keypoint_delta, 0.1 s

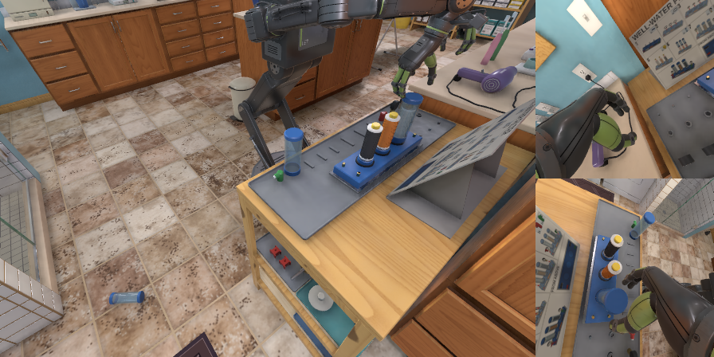R 439 352 737, 32 95 4, -93 32 -18, 73, tips 15 3 124, 23 91 125, 6 91 125, -10 40 66, -22 39 59. L 666 331 992, 2 100 -4, -62 4 79, 41, tips 15 -19 124, 23 -74 126, 6 -75 126, -10 -40 66, -22 -39 60. Base. Camera 1379, -2 70 71, 100 3 0

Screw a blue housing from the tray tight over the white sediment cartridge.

R508500482473500571498501492t501500500i500500500m500500500r500500500l500500500 L500500500502500496497500503t500501500i500499500m500500500r500500500l500500499 B500500500
